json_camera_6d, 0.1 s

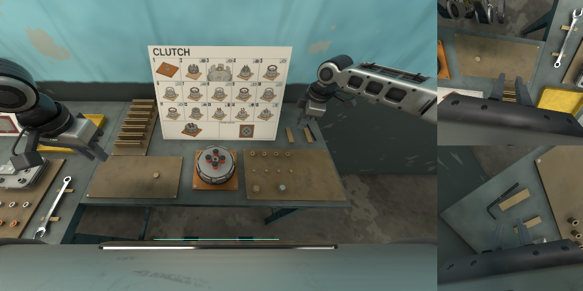R 307 -86 593, 2 53 85, -29 81 -51, 28. L -311 27 406, 0 54 84, -99 -9 6, 22. Base. Head 0 57. Camera 489, 0 -54 -84
{"right": {"position": [0.307, -0.086, 0.593], "rotation": [0.957, 0.236, -0.170, -0.290, 0.813, -0.505], "gripper": 0.028}, "left": {"position": [-0.311, 0.027, 0.406], "rotation": [-0.105, 0.834, -0.541, -0.994, -0.089, 0.056], "gripper": 0.022}, "base": [0.000, 0.000, 0.000], "head": [-0.002, 1.000]}

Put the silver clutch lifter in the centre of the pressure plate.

{"right": {"position": [0.286, -0.052, 0.563], "rotation": [0.830, 0.465, -0.308, -0.557, 0.704, -0.440], "gripper": 0.028}, "left": {"position": [-0.311, 0.027, 0.406], "rotation": [-0.105, 0.834, -0.541, -0.994, -0.089, 0.055], "gripper": 0.022}, "base": [0.000, 0.000, 0.000], "head": [0.000, 0.998]}
